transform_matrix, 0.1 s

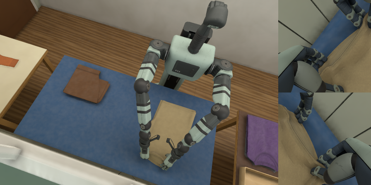R 668 -61 21, -2 13 -99, 97 24 1, 4, tips 15 22 104, 18 40 105, 4 38 106, -11 39 102. L 666 61 20, -2 -13 -99, -97 24 -1, 59, tips 13 -3 104, 17 -75 106, 3 -75 105, -10 -76 102. Base. Camera 784 -166 1175, -42 -6 -91, -30 95 7
right matrix: -0.241 0.970 -0.018 0.668 0.962 0.241 0.126 -0.061 0.126 0.013 -0.992 0.021; gripper: 0.004; thumb: 0.015 0.022 0.104; index: 0.018 0.040 0.105; middle: 0.004 0.038 0.106; ring: -0.011 0.039 0.102
left matrix: -0.239 -0.971 -0.018 0.666 -0.963 0.240 -0.125 0.061 0.126 -0.012 -0.992 0.020; gripper: 0.059; thumb: 0.013 -0.003 0.104; index: 0.017 -0.075 0.106; middle: 0.003 -0.075 0.105; ring: -0.010 -0.076 0.102
base: 0.000 0.000 0.000

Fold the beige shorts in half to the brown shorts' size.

right matrix: -0.241 0.970 -0.018 0.668 0.962 0.242 0.126 -0.061 0.127 0.013 -0.992 0.021; gripper: 0.000; thumb: 0.018 0.063 0.082; index: 0.014 0.016 0.089; middle: 0.005 0.026 0.098; ring: -0.011 0.038 0.102
left matrix: -0.239 -0.971 -0.018 0.668 -0.963 0.240 -0.125 0.059 0.126 -0.012 -0.992 0.028; gripper: 0.060; thumb: 0.012 -0.003 0.105; index: 0.017 -0.075 0.105; ring: -0.010 -0.075 0.102
